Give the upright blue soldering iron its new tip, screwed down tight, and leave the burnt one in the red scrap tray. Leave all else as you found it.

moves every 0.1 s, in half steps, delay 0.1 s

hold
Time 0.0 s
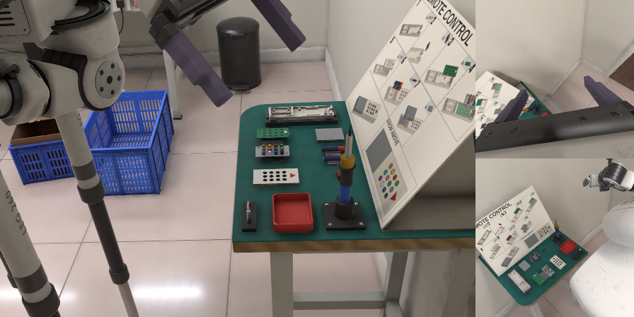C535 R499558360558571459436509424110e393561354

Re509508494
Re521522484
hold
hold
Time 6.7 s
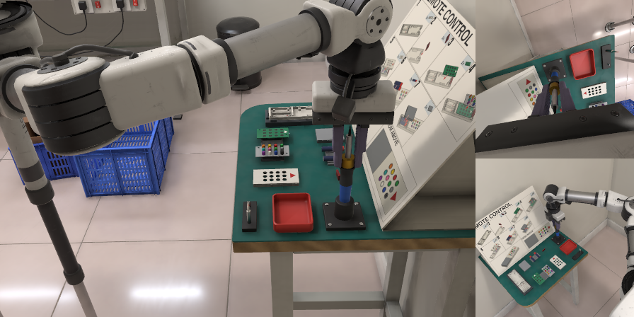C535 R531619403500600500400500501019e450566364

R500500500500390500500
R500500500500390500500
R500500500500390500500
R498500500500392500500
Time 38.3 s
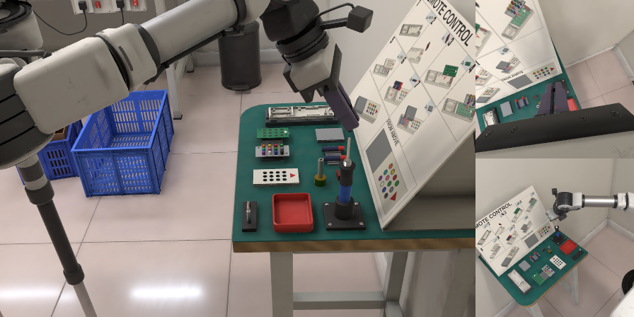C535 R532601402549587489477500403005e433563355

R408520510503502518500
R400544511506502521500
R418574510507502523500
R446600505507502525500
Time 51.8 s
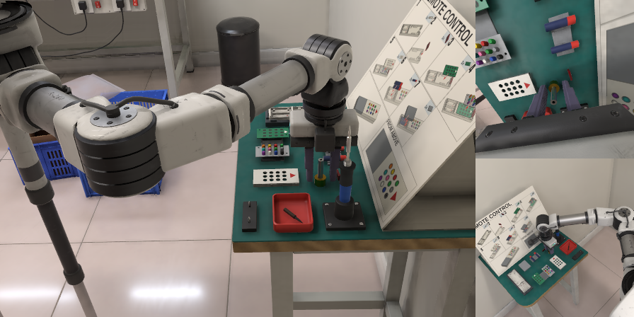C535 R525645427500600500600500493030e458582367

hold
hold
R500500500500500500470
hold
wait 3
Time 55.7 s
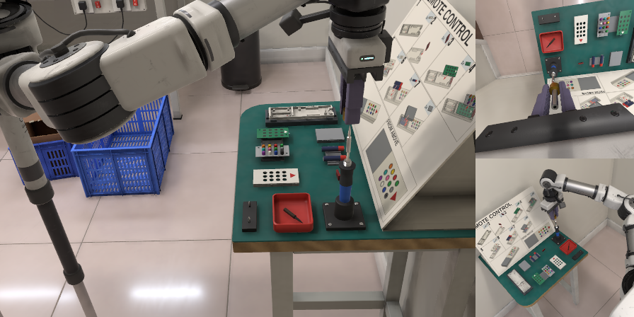C535 R531600403500600501493499600019e452564366

R500524502
hold
hold
hold
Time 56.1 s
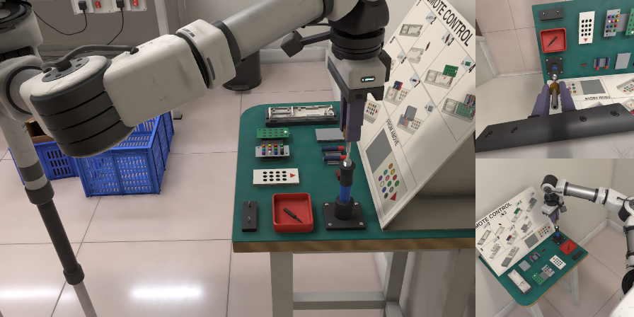C535 R531606403500600500491500600019e452566365

R500502500
R498504498
R498508498
R500510498
R500512500
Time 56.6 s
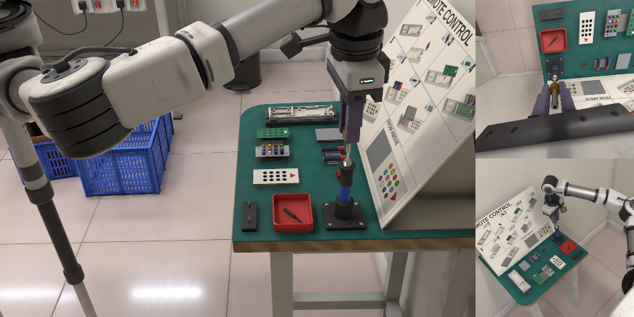C535 R531607403500600500491500600019e451567365

R500512500
R500512500
R500510500
R500510500
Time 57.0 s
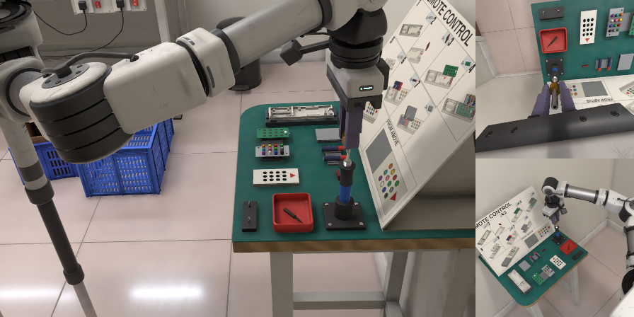C535 R531609403500600500491500600019e451568364

R500512500
R500512500
R500512500
R500512500
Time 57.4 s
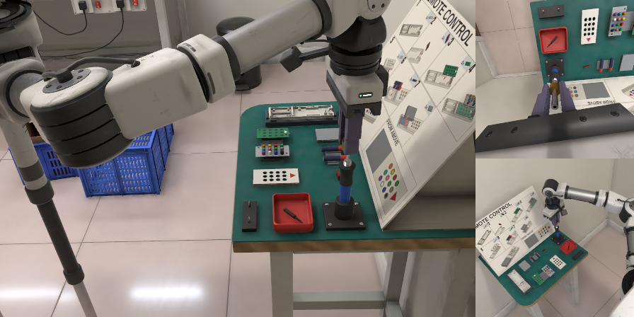C535 R531612403500600500491500600019e451569364

R500512500
R500512500
R500510500
R500510500
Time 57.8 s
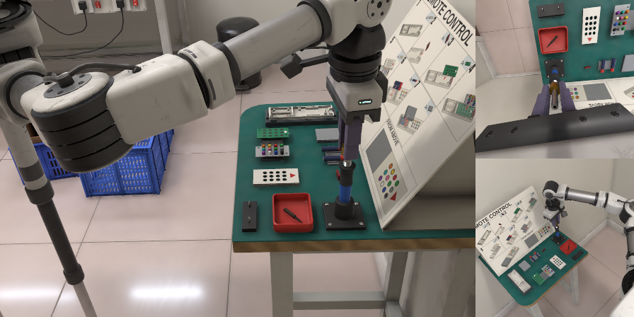C535 R531614403500600500491500600019e451571364

R500512500
R500512500
R500512500
R500512500
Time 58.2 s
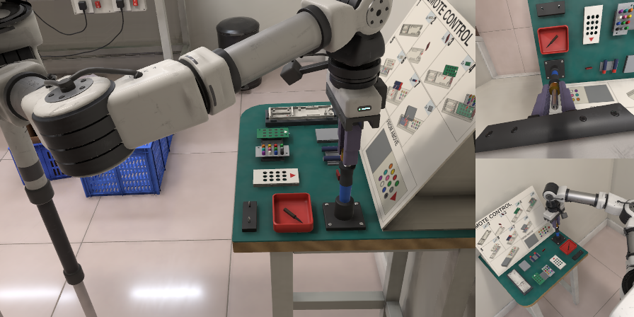C535 R531617403500600500491500600019e451572363

R500512500
R500512500
R500500500
hold
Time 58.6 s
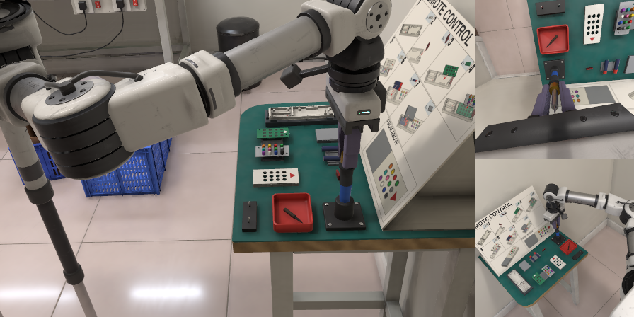C535 R531618403500600500491500600019e451572363

hold
hold
hold
hold
R500500500500508500500
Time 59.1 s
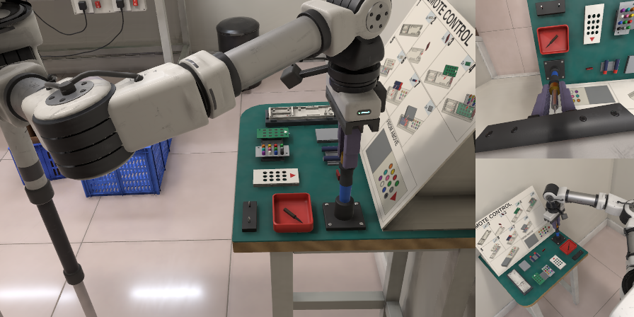C535 R531618403500600500491500600019e451572363

R500500500500544500500
R500502500500582500500
R500502500500604500500
R500502500500608500500
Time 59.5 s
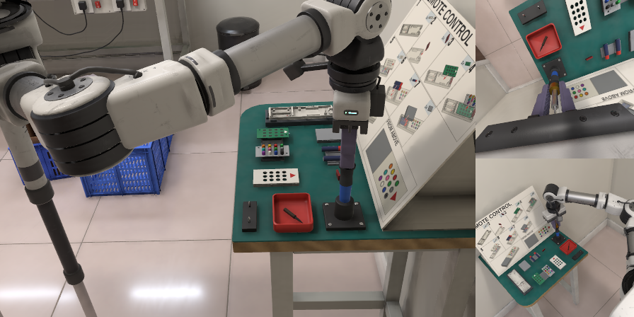C535 R531618403500600500530500595019e451571363

R500502500502610500500
R500502500502610500500
R500502500500610500500
R500502500500610500500
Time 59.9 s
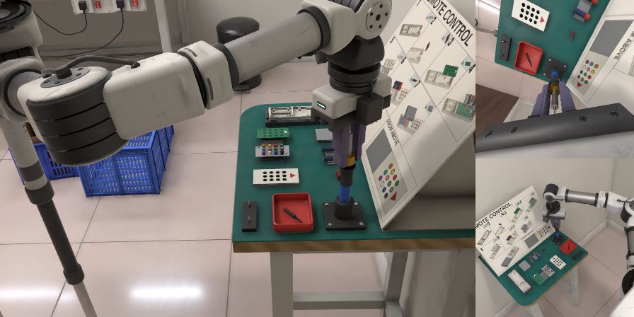C535 R531618403500600500589500546019e450568364

R502502502502610500500
R502502502502608500500
R502502502502608500500
R502502502502610500500
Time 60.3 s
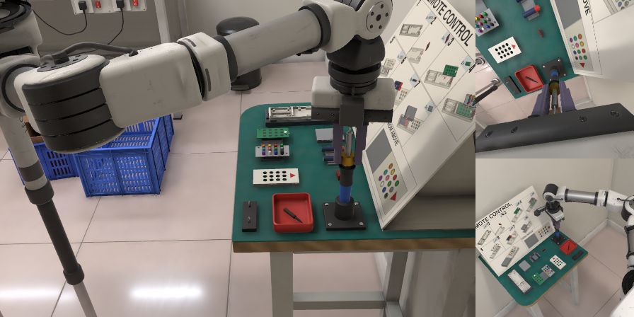C535 R531618403500600500595500470019e450565364

R502502500500610500500
R502502500500608500500
R502502500500608500500
R502502500500610500500
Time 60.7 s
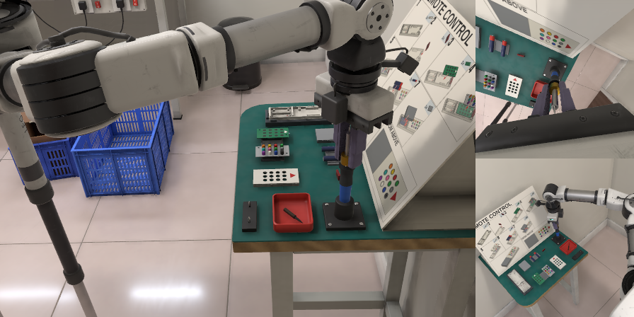C535 R531618403500600500546500411019e450561365

R502502500500610500500
R502502500500610500500e499488504
R502502500502610500500e499508496
R502502500500608500500
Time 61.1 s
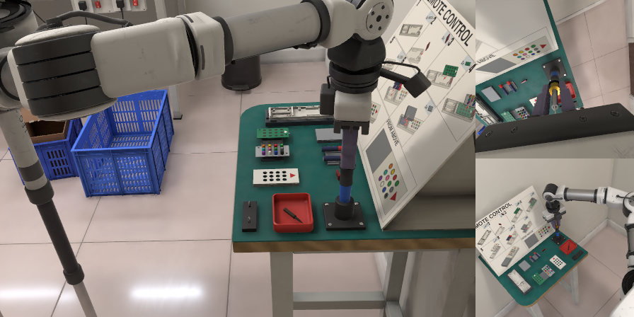C535 R531618403500600500470500405019e449557367

R502502500500608500500e500500500
R502502500500610500500e499510496
R502502500500610500500
R500504500500610500500
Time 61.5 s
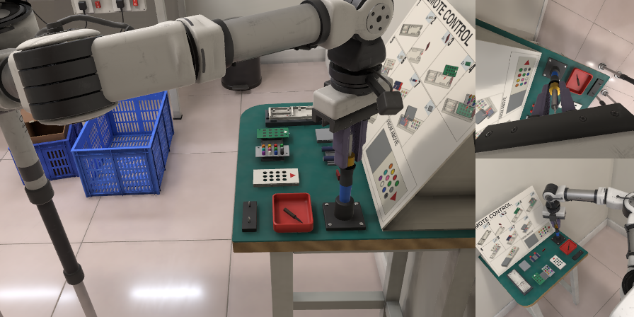C535 R531618403500600500411500454019e449558366

R500504500500608500500e499506496
R500504500500608500500
R500504500500610500500e498498498
R500504500500602500500
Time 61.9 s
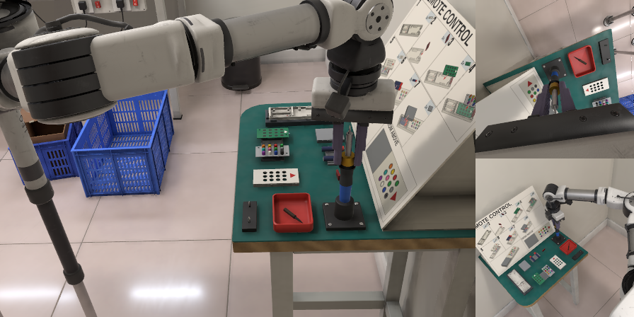C535 R531618403500600500405500530019e449558366

R500504500500566500500
R500504500500526500500
hold
hold
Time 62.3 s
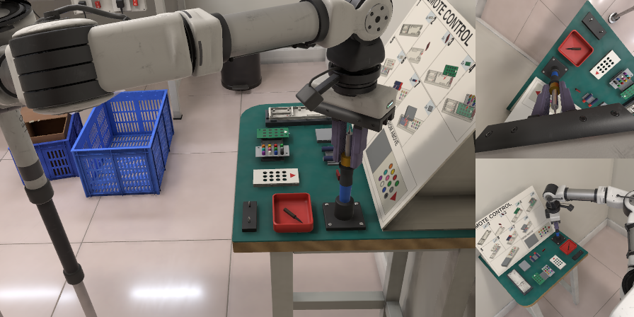C535 R531618403500600500424500565019e449556367

R500500500500500500500
hold
hold
hold
R500500500500500500515
R500500500500500500509
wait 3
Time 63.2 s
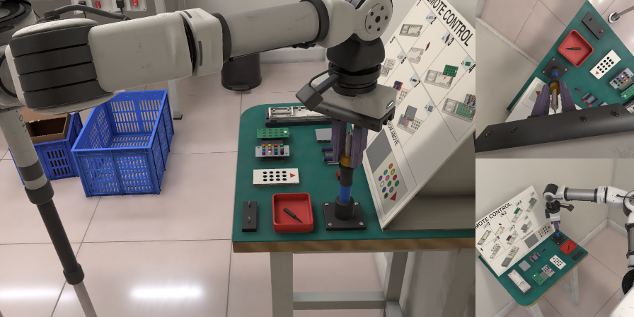C535 R531618403500600500424500565027e448556367

hold
R500500500500496500500
R500502500500464500500
R500502500500422500500
R500502500500398500500
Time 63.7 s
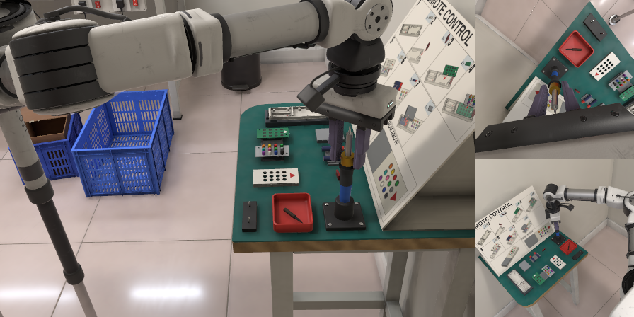C535 R531618403500600500418500557028e449556367

R500502500500392500500
R502500500500390500500
R502500500500390498500
R500500500500390498500
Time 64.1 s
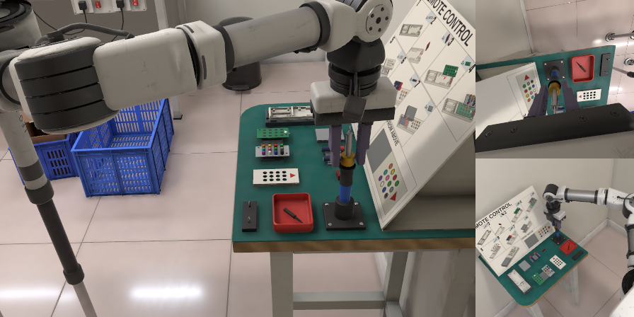C535 R531619402500600500401500485028e449561365

R500500500500390500500
R500500500500392500500
R500500500500392500500
R500500500500390500500
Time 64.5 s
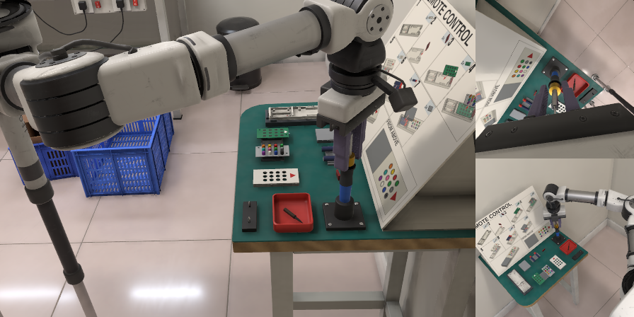C535 R531618403500600500440500420028e450565364

R500500502500390500500
R500500500500390498500
R500500500500392498500
R500498500500392500500
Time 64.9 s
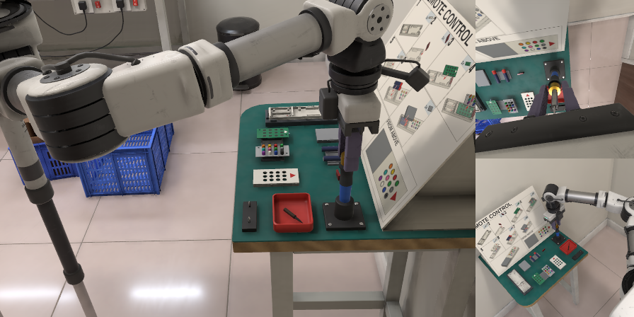C535 R531619403500600500515500401028e450568364

R500500500498390500500
R500500500500390500500
R500500502500390500500
R500500500500392500500
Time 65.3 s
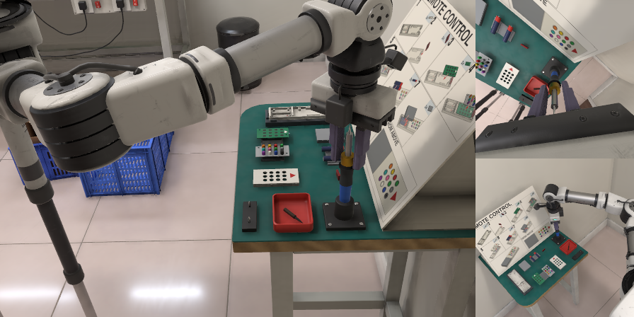C535 R531618403500600500580500441028e451571363

R500500500500392500500
R500500500500390500500
R500500500500390500500
R500500500500390500500
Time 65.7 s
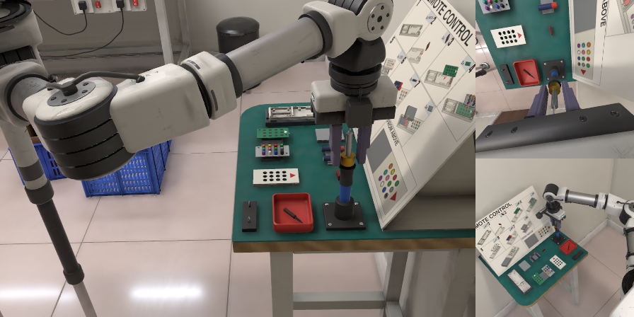C535 R531618403500600500599500515028e451573363

R502500500500394498500
R500500500500426500500
R500500500500468500500
hold
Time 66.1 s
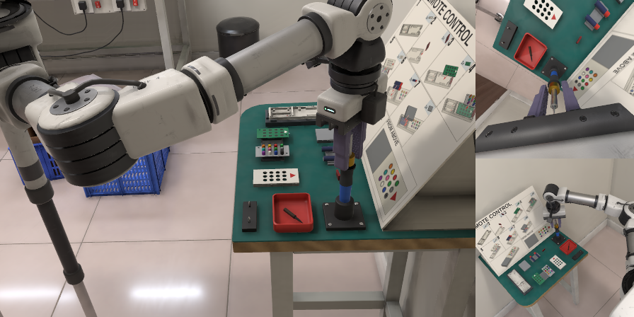C535 R531618403500600500566500575028e452575363

R500500500500500500472
hold
hold
hold
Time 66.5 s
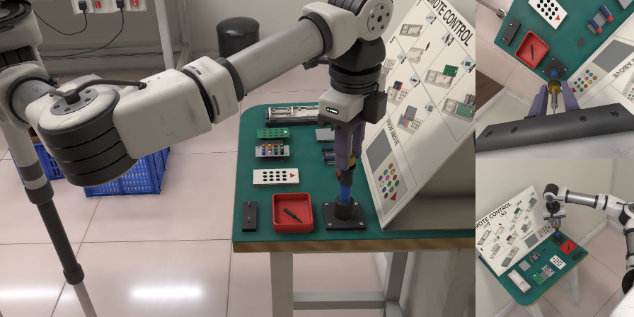C535 R531618403500600500564500577020e452575363

hold
hold
R500500500500504500500
R500500502500536500500
R500500502500576500500
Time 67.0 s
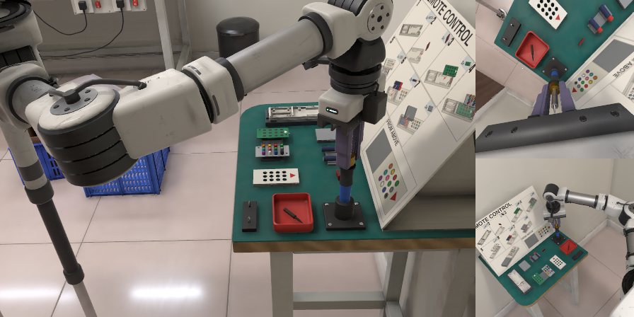C535 R531618403500600500565500576019e452575363

R500500502500602500500e500500500
R500500500500610500500
R500500502500610500500
R500500502500610500500
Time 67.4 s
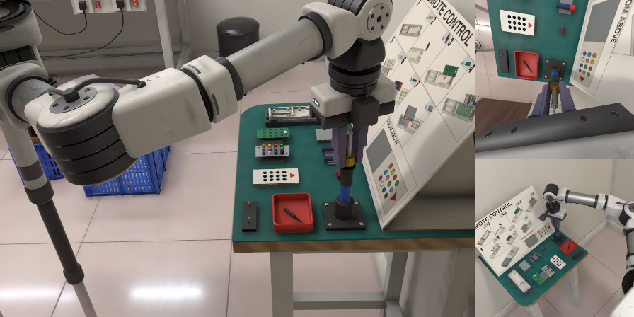C535 R531618403500600500597500522019e452574363

R502500502500608500500
R502500502500608500500
R502500502502610500500
R502500502502610500500
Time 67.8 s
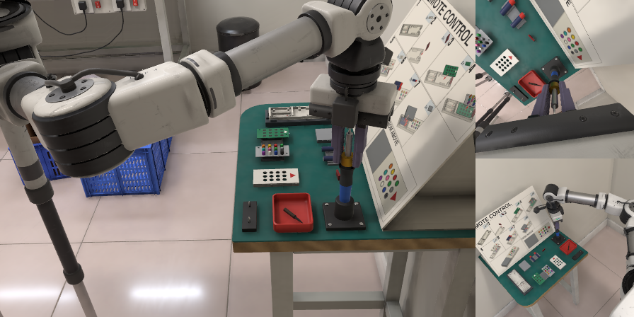C535 R531618403500600500585500447019e451571363

R502500502500610500500
R502500502500610500500
R502500502500610500500
R502500502500608500500
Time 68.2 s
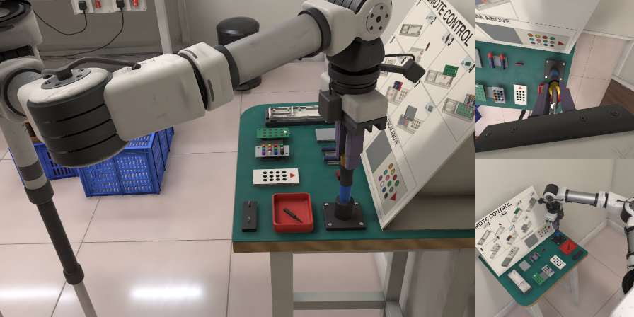C535 R531618403500600500522500402019e451568364

R502500502502608500500
R502500500502610500500
R502500500500610500500
R502500500500610500500e499486504
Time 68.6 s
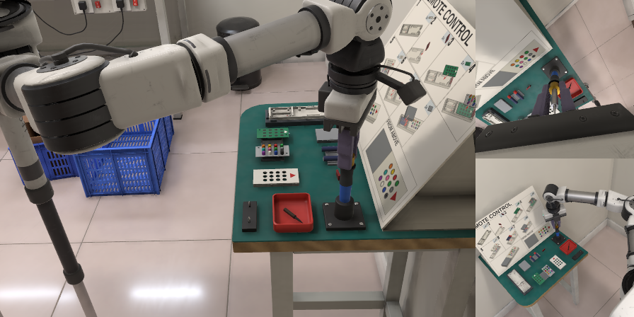C535 R531618403500600500447500415019e450565364

R502500500500610500500
R502500500500610500500
R502500500500608500500
R502500500500608500500
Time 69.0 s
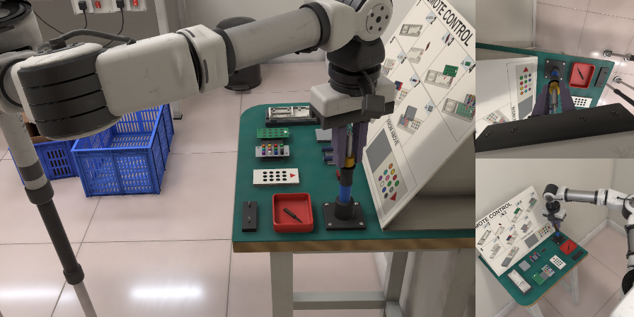C535 R531618403500600500402500478019e449561365

R502500500500610500500
R502500500500608500500e497484505
R502500500500574500500
R500500500500532500500
